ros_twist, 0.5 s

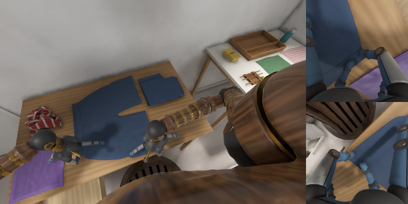R 257 -97 789, 0 0 -100, 100 0 0, 33, tips 0 -26 179, 144 0 160, 0 27 179, -146 0 157. L 376 335 790, 0 0 -100, -100 0 0, 33, tips 0 27 179, 145 0 158, 0 -26 179, -146 0 158. Base. Head -21 59. Camera 96 -23 1595, 48 -18 -86, -35 -94 0

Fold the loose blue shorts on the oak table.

right_twist: {linear: {x: 0.000, y: 0.001, z: -0.001}, angular: {x: 0.00, y: 0.00, z: 0.00}}
right_gripper: {position: 0.000}
right_thumb: {thumb_x: 0.000, thumb_y: 0.036, thumb_z: -0.019}
right_index: {index_x: -0.027, index_y: 0.000, index_z: 0.023}
right_middle: {middle_x: 0.000, middle_y: -0.047, middle_z: -0.025}
right_ring: {ring_x: 0.025, ring_y: 0.000, ring_z: 0.020}
left_twist: {linear: {x: 0.000, y: 0.001, z: -0.001}, angular: {x: 0.00, y: 0.00, z: 0.00}}
left_gripper: {position: 0.004}
left_thumb: {thumb_x: 0.000, thumb_y: -0.026, thumb_z: -0.010}
left_index: {index_x: -0.023, index_y: 0.000, index_z: 0.018}
left_middle: {middle_x: -0.001, middle_y: 0.035, middle_z: -0.015}
left_ring: {ring_x: 0.025, ring_y: 0.000, ring_z: 0.019}
cmd_vel: {linear: {x: 0.000, y: 0.000}, angular: {z: 0.000}}
head: {pan: 0.00, tilt: 0.00}
